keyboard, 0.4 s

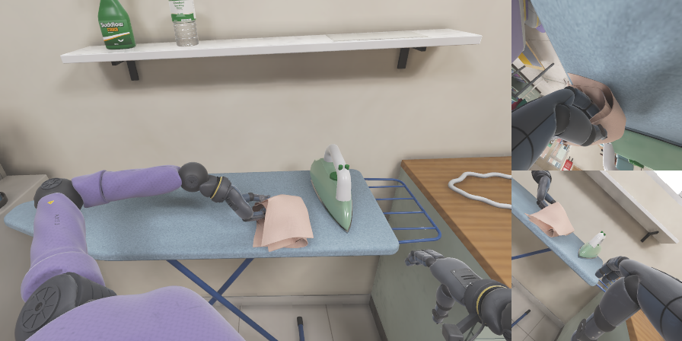R 298 491 367, -3 92 38, -7 -38 92, 83, tips 17 -11 104, 26 92 106, 7 92 106. L 5 471 624, 87 13 48, -26 -71 66, 0, tips 16 -32 107, 26 -48 108, 7 -48 108. Camera 1420, -2 51 86, 100 5 0

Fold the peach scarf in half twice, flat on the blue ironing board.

L> a22 f13 w17 k12 q2 l5 x1
